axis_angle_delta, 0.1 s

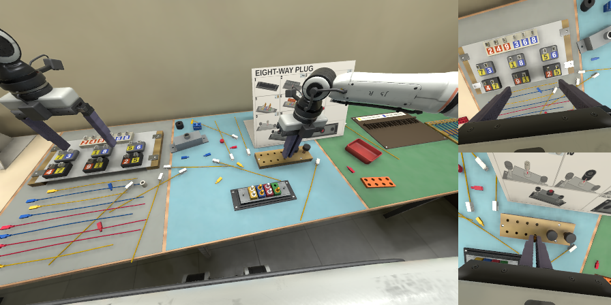R 483 -257 55, 0 0 -100, 8 -100 0, 7. L 510 390 147, 0 0 -100, 0 -100 0, 128. Base. Head -6 50. Camera 147 -8 487, 64 -6 -76, -10 -100 0

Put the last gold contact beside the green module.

right position: -2.0 1.4 3.2; gripper: 0.0
left position: 0.0 0.0 0.0
head: 0.1 0.0
